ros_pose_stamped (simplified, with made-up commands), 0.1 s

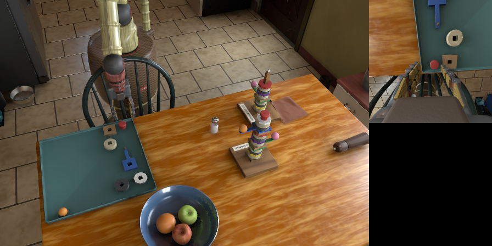R 427 -249 99, 1 1 -100, -35 -94 -1, 61. Base. Camera 1381 -679 1130, -53 43 -73, 63 78 1
pose: {position: {x: 0.4268, y: -0.2489, z: 0.0990}, orientation: {x: -0.984, y: 0.177, z: -0.002, w: 0.006}}
gripper: {position: 0.0609}
base: {forward: 0.0000, left: 0.0000, turn_left: 0.000}

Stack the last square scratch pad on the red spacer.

pose: {position: {x: 0.4094, y: -0.2923, z: 0.0822}, orientation: {x: -0.984, y: 0.181, z: 0.002, w: 0.001}}
